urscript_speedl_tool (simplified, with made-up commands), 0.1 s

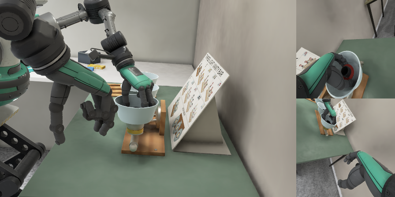R -101 225 506, 1 100 -1, 75 0 66, 62, tips 14 8 124, 23 85 125, 6 85 126, -10 40 66, -22 39 60. L -17 329 903, 4 100 -4, -78 5 63, 48, tips 15 -14 124, 24 -77 125, 6 -78 125, -10 -43 56, -22 -42 51. Base. Camera 457, 2 30 95, 100 -6 0

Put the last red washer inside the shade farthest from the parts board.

right: speedl(in_tool([0.000, 0.000, 0.000, 0.00, 0.00, 0.00]), a=5)
right: rq_move(91)
right: set_thumb([0.000, 0.000, 0.000])
right: set_index([0.000, 0.000, 0.000])
right: set_middle([0.000, 0.000, 0.000])
right: set_ring([0.000, 0.000, 0.000])
right: set_little([0.000, 0.000, 0.000])
left: speedl(in_tool([0.000, 0.000, 0.000, 0.00, 0.00, 0.00]), a=5)
left: rq_move(167)
left: set_thumb([0.000, 0.000, 0.000])
left: set_index([0.000, 0.000, 0.000])
left: set_middle([0.000, 0.000, 0.000])
left: set_ring([0.000, 0.000, 0.000])
left: set_little([0.000, 0.000, 0.000])
set_base([0.000, 0.000, 0.00])
